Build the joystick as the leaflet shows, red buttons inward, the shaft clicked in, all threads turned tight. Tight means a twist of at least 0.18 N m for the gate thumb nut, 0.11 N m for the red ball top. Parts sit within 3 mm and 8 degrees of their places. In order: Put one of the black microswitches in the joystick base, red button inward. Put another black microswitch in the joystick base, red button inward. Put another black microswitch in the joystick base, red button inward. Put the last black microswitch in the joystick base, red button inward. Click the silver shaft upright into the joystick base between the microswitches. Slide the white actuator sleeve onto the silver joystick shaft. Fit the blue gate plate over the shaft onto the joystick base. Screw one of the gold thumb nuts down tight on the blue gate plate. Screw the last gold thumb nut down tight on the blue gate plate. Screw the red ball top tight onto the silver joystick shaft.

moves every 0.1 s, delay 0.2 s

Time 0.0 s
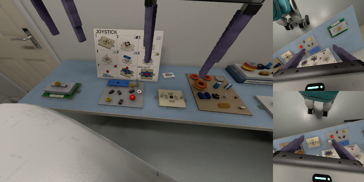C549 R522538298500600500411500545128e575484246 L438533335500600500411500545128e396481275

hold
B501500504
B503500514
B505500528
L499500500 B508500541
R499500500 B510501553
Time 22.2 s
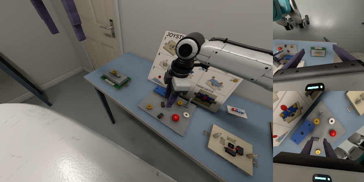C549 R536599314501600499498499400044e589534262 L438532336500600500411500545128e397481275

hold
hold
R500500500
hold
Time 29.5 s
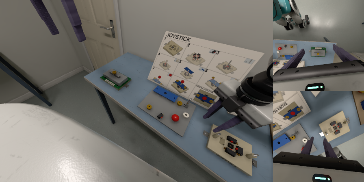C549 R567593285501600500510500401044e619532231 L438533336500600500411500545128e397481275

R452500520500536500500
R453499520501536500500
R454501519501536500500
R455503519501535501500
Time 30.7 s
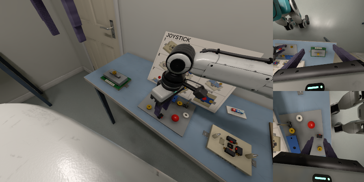C549 R528601301500600500419500441044e591533260 L438533336500600500411500545128e396481275

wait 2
R500505500
R500510500
R500515500
R499517499
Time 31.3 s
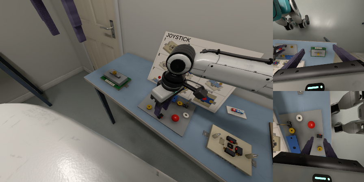C549 R528603301500600500420500441044e591534260 L438533336500600500411500545128e396481275

R499515499
R500509500
R500504500
hold
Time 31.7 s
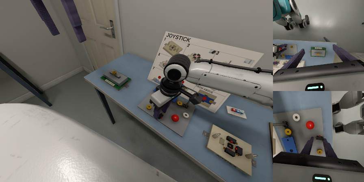C549 R527609301500600500420500441044e591538261 L438533336500600500411500545128e396481275

hold
R500500500500500500476
hold
hold
hold
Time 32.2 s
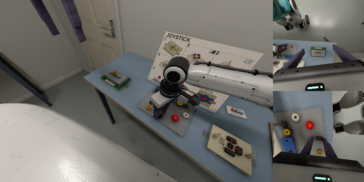C549 R527610301500600500420500441034e591538261 L438533336500600500411500545128e396481275

hold
hold
R500493500
R500484500
R500470500
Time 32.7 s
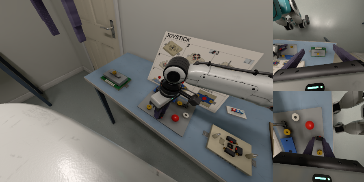C549 R527609301500600500420500441034e591537260 L438533336500600500411500545128e396481275

R503462499
R517468492499497500500e513480490
R533481484499495500500
R543492479500495500500
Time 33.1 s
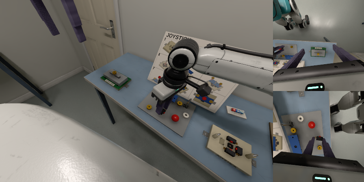C549 R530595299500600500421500439034e594530258 L438533336500600500411500545128e397481275

R545498477500494500500
R546500477499494499500
R546501478499494499500
R546501477499494500500
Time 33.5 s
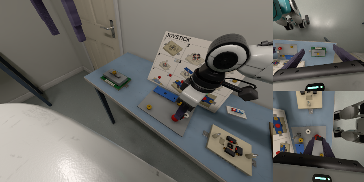C549 R550593290500600500426500433034e609530244 L438533336500600500411500545128e396481275

R546500477500494500500e527500456
R546500477500494499500
R546500478499494499500
R543505479499495500500
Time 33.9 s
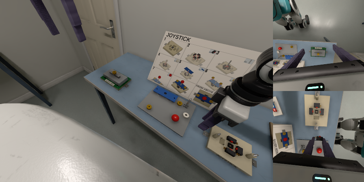C549 R570592280500600501433500426034e622531225 L438533336500600500411500545128e396481275

R537511482500495500500
R523519489
R508525496
R501521500
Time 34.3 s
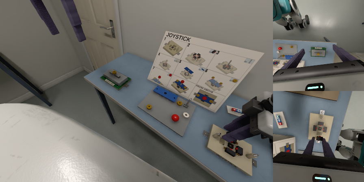C549 R585597273499600500438500422034e627534210 L438532336500600500411500545128e396481275

R499513500
R499506500
hold
hold
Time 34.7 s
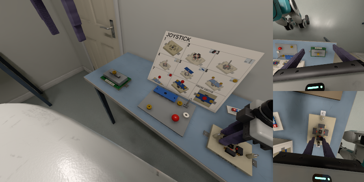C549 R586604273500600500438500422034e627537210 L438533336500600500411500545128e397481275

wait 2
R500502500
R500505500500499500500
R500506500
R500506501
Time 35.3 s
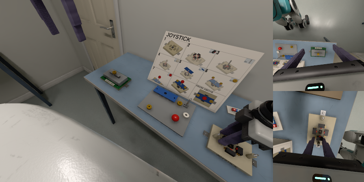C549 R586605273500600500438500421034e627538210 L438533336500600500411500545128e397481275

R500506501
R500505500e500498500
hold
R500501500
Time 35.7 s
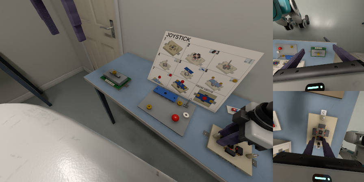C549 R586607273500600500439500421034e627538210 L438533336500600500411500545128e396481275

hold
hold
R500501500500500500510
R500501500500500500506
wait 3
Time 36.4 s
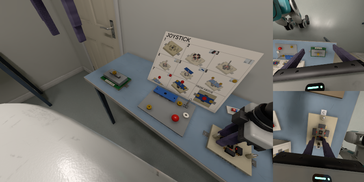C549 R586608273500600500439500421034e627538210 L438533336500600500411500545128e396481275

hold
R500496500
R500489500
R500478500
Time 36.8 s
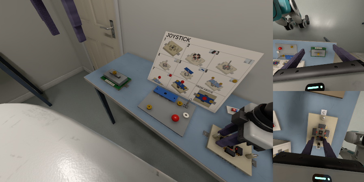C549 R586608273500600500439500421040e627538210 L438533336500600500411500545128e396481275

R500465501
R497459507
R491459517
R485468528499500500488
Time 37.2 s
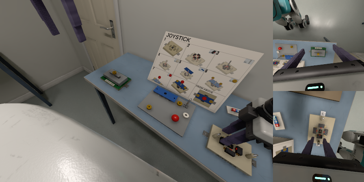C549 R585596273500600501439500421040e626533211 L438533336500600500411500545128e396481275

R481483538e484486542
R478495544
R477499546
R477501546
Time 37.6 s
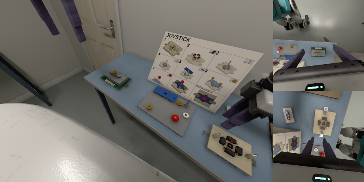C549 R579585287500600499439499421028e620527229 L438533336500600500411500545128e396481275

R478502544501501500500
R481506539
R485511531
R490513520
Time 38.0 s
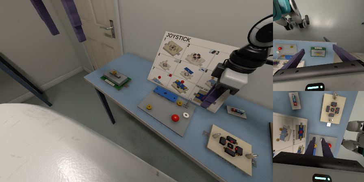C549 R569585306500600499438499422028e608527246 L438533336500600500411500545128e396481275

R496512510
R499508503
R500504501
hold
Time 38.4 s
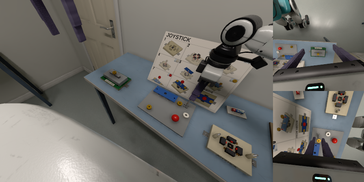C549 R565590313500600499438499422028e604530250 L438533336500600500411500545128e396481275

hold
hold
hold
R500506500
R500514500
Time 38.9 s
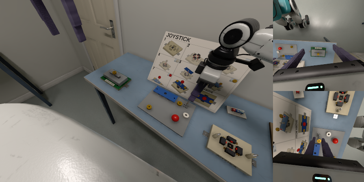C549 R565590313500600500438500422028e604530250 L438533336500600500411500545128e396481275

R500522500e501508500
R500525500e500508501
R501521500
R500513500
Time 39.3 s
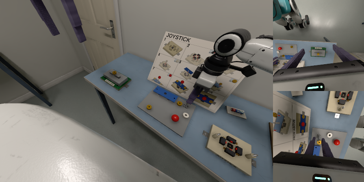C549 R565599313500600499438500422028e604533250 L438533336500600500411500545128e396481275

R500505500
hold
R500500500
R500500500500500500472
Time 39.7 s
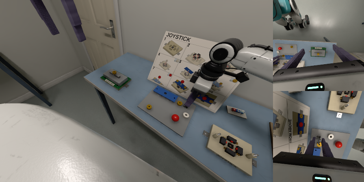C549 R565602313500600500438500422028e605535250 L438533336500600500411500545128e397481275

hold
hold
hold
hold
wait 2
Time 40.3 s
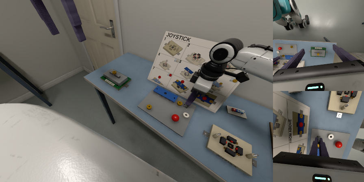C549 R565602313500600500438500422007e605535250 L438533336500600500411500545128e397481275

hold
R500494499
R501486497
R506476490
R512471481
R518478470
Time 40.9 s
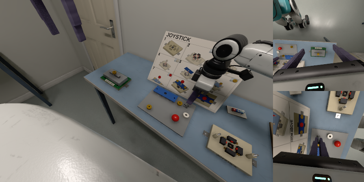C549 R566596311500600500438500422007e606532248 L438533336500600500411500545128e397481275

R522489461
R524496457e526498462
R525499456e524498459
R525501456
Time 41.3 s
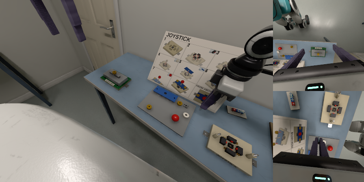C549 R575590296500600501438501422007e617530234 L438533336500600500411500545128e396481275

R525501456
R524502457
R523504460
R518508469
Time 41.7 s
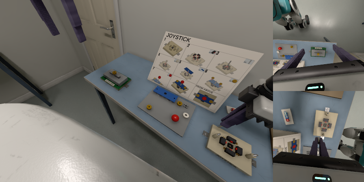C549 R586591277500600501438500422007e626531214 L438533336500600500411500545128e396481275

R513513478
R507513488
R503510495
R501505499
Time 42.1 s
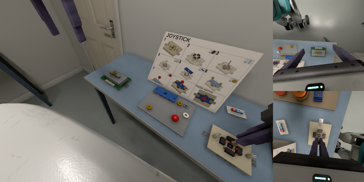C549 R592595267500600500438500422007e628534201 L438533336500600500411500545128e396481275

hold
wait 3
R501503499
R502506498
R502508498
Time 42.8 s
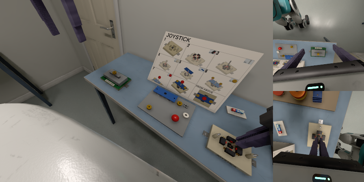C549 R592597266500600500438500422007e628535201 L438533336500600500411500545128e396481275

R501508499
R500508500
R500512500
R500515500
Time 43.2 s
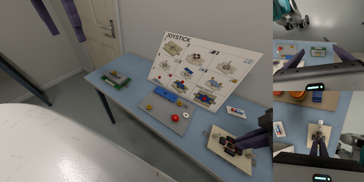C549 R593599266500600500438500422007e629536200 L438533336500600500411500545128e397481275

R501515499
R502513499
hold
hold
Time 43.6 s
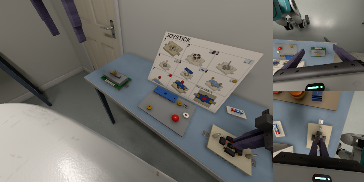C549 R593601266500600500438500422008e629537200 L438533336500600500411500545128e397481275

hold
R502505498
R502503499
R502500499
R501498499
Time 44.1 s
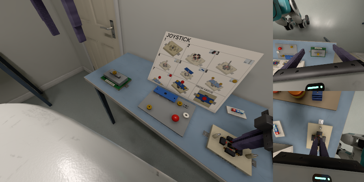C549 R593601266500600500438500422007e628537200 L438533336500600500411500545128e396481275

hold
R500498500
Re500495498
hold
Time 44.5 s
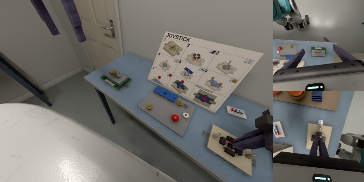C549 R593601266500600500438500422007e628536200 L438533336500600500411500545128e396481275

hold
hold
R500501500
R500501500500500500514
hold
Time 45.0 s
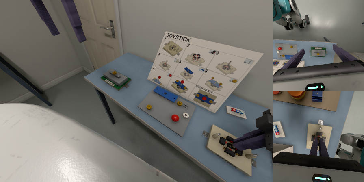C549 R593601266500600500438500422007e628535200 L438533336500600500411500545128e396481275

hold
hold
R500499500
R499494500
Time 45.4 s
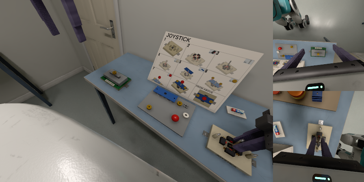C549 R593601266500600500438500422021e628535200 L438533336500600500411500545128e396481275

R499487501
R499479502
R498474501
R495478497
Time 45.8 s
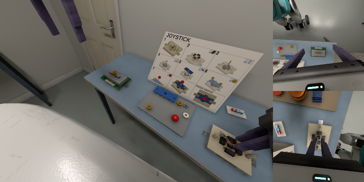C549 R593595266500600500438500422021e628534200 L438533336500600500411500545128e396481275

R493486493
R494495492
R496502495
R497506497
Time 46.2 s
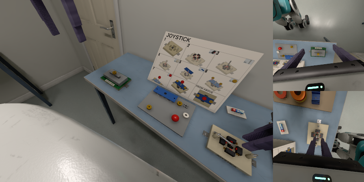C549 R590589264500600500438500422021e628532200 L438533336500600500411500545128e396481275

R499508499
R500509500
R500509500
R500507500
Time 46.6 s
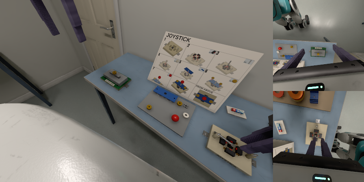C549 R590592263500600500438500422021e628533199 L438533336500600500411500545128e396481275

R500506500
R500504500
hold
hold
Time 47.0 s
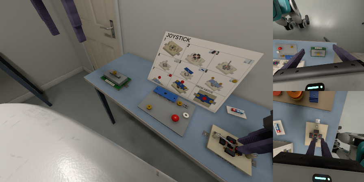C549 R590595263500600500438500422021e628534199 L438533336500600500411500545128e396481275

R500494500
R500488500
R502485503
R505488506
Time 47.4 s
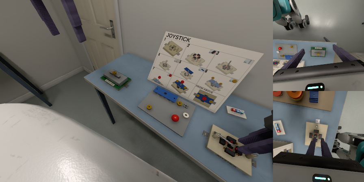C549 R590592263500600500438500422021e628533199 L438533336500600500411500545128e396481275

R506500507
R506512507
R504521505
R501525502
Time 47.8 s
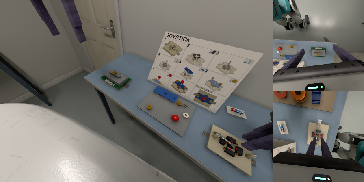C549 R592592266500600500438500422021e628533201 L438533336500600500411500545128e396481275

R500520500
R500512499e500501498
R500506500
hold
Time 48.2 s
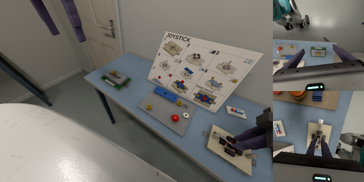C549 R592600266500600500438500422021e628536201 L438533336500600500411500545128e396481275

hold
R500500500500499500478
hold
hold
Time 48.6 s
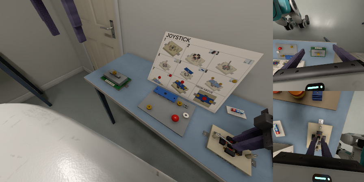C549 R592601266500600500438500421021e628536201 L438533336500600500411500545128e396481275

hold
hold
hold
hold
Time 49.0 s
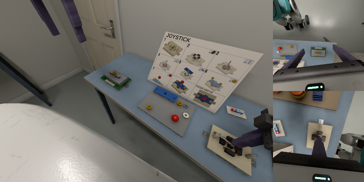C549 R592601266500600500439500421000e628536201 L438533336500600500411500545128e396481275

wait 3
R500499500
R500498500
R500498500
hold
hold
R498499503500504500530
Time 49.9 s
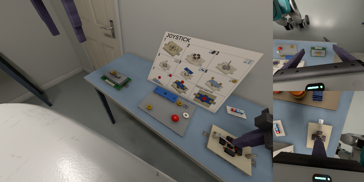C549 R592600266500600500439500421000e628536201 L438533336500600500411500545128e396481275

R496498506500508500500
R494498508500511500500
R494498509500512500500
R495498508500510500500
